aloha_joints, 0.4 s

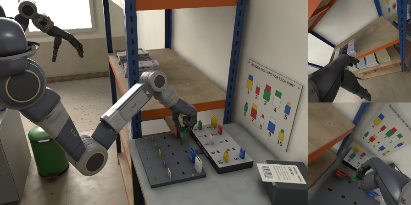R joints -15 31 3 85 -18 -83 25, 583 -137 66, 0 0 -100, 96 -28 0, 6, tips 15 36 124, 23 56 126, 7 57 125, -10 40 59, -21 40 53. L joints -87 -60 135 130 76 -107 15, 326 355 259, 0 0 -100, -100 0 0, 96, tips 15 12 123, 21 -106 124, 4 -106 125, -13 -107 122, -28 -104 102. Torso joints 634. Base. Camera 66 -790 583, 46 77 -44, 85 -52 -2
[-1.514, -1.054, 2.361, 2.261, 1.330, -1.871, 0.267, 1.00, 0.015, 0.012, 0.123, 0.021, -0.106, 0.124, 0.004, -0.106, 0.125, -0.013, -0.107, 0.122, -0.028, -0.104, 0.102, -0.263, 0.540, 0.052, 1.488, -0.319, -1.440, 0.445, 0.06, 0.015, 0.036, 0.124, 0.023, 0.056, 0.126, 0.007, 0.057, 0.125, -0.010, 0.040, 0.059, -0.021, 0.040, 0.053, 0.634, 0.000, 0.000, 0.000]

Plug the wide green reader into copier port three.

[-1.513, -1.054, 2.361, 2.261, 1.330, -1.871, 0.267, 1.00, 0.015, 0.012, 0.123, 0.021, -0.106, 0.124, 0.004, -0.106, 0.125, -0.013, -0.107, 0.122, -0.028, -0.104, 0.102, -0.172, 0.734, 0.076, 1.337, -0.285, -1.443, 0.330, 0.00, 0.016, 0.053, 0.118, 0.022, 0.047, 0.123, 0.006, 0.048, 0.121, -0.011, 0.042, 0.056, -0.021, 0.041, 0.052, 0.635, 0.000, 0.000, 0.000]
